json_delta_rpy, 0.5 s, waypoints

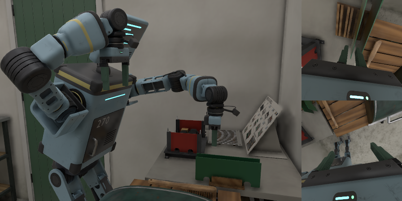R 325 -267 441, 0 0 -100, 0 -100 0, 110. L 605 51 166, 0 0 -100, 13 -99 0, 22. Base. Camera 772 -968 532, -41 90 -18, 91 41 -2

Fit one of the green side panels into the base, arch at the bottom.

{"right": {"position": {"x": -0.1, "y": 0.4, "z": 0.2}}, "left": {"position": {"x": 7.5, "y": -10.4, "z": -11.9}, "rotation": {"roll": 0.0, "pitch": -0.5, "yaw": 0.0}}}
